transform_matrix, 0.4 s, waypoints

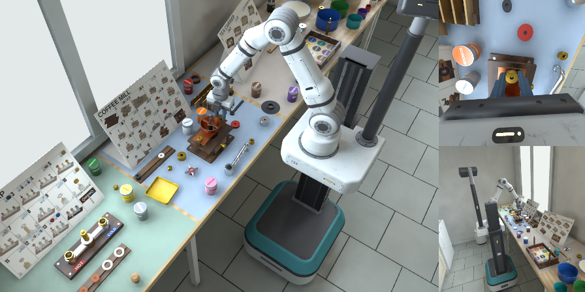R 150 -430 123, 0 0 -100, -21 98 0, 24. Base. Camera 1116 265 1410, -50 -36 -78, -59 81 0
matrix: -0.979 -0.206 0.004 0.150 -0.206 0.979 -0.002 -0.430 -0.004 -0.003 -1.000 0.123; gripper: 0.024
base: 0.000 0.000 0.000

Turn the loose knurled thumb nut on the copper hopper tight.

matrix: -0.781 0.624 -0.001 0.148 0.624 0.781 0.003 -0.430 0.003 0.002 -1.000 0.122; gripper: 0.016
